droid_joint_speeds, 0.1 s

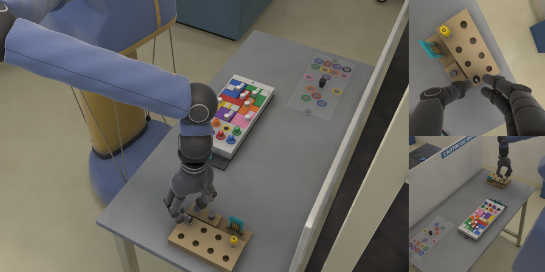R joints 119 48 -133 98 -71 14 -112, 773 -447 943, -3 -6 -100, -38 -92 7, 19, tips 0 -22 176, 15 20 178, -15 20 178. Torso joints 673. Base. Camera 1201 -902 1916, -43 52 -74, 76 65 1

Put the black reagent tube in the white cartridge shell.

[-0.13, 0.00, 0.00, -0.02, 0.09, -0.09, 0.01, 0.88, 0.000, 0.000, 0.000, 0.000, 0.000, 0.000, 0.000, 0.000, 0.000, 0.001, 0.000, 0.000, 0.00]
